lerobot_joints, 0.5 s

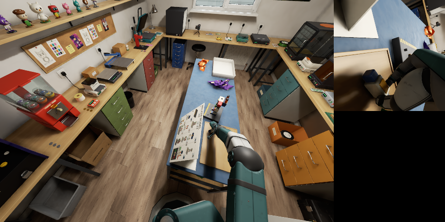R joints -58 75 65 -2 -36, 454 610 835, 39 -4 -92, 8 100 -1, 9, tips 15 30 124, 15 64 126, 7 44 72. Torso joints 743. Base. Head 77 52. Camera -43 247 1688, 14 60 -79, 98 -22 0
{"j1.pos": -57.7, "j2.pos": 74.7, "j3.pos": 65.2, "j4.pos": -2.4, "j5.pos": -35.8, "grip.pos": 10, "thumb_x.pos": 15.0, "thumb_y.pos": 29.6, "thumb_z.pos": 124.3, "index_x.pos": 15.1, "index_y.pos": 63.8, "index_z.pos": 125.5, "middle_x.pos": 6.6, "middle_y.pos": 43.8, "middle_z.pos": 71.6, "t1.pos": 743.1, "forward.pos": 0.0, "left.pos": 0.0, "turn_left.pos": 0.0, "pan.pos": 77.3, "tilt.pos": 51.9}

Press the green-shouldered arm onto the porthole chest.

{"j1.pos": -55.8, "j2.pos": 76.9, "j3.pos": 57.5, "j4.pos": 8.7, "j5.pos": -6.8, "grip.pos": 5, "thumb_x.pos": 15.5, "thumb_y.pos": 31.6, "thumb_z.pos": 124.0, "index_x.pos": 15.3, "index_y.pos": 61.9, "index_z.pos": 125.0, "middle_x.pos": 6.6, "middle_y.pos": 43.7, "middle_z.pos": 71.9, "t1.pos": 743.1, "forward.pos": 0.0, "left.pos": 0.0, "turn_left.pos": 0.0, "pan.pos": 77.3, "tilt.pos": 51.9}
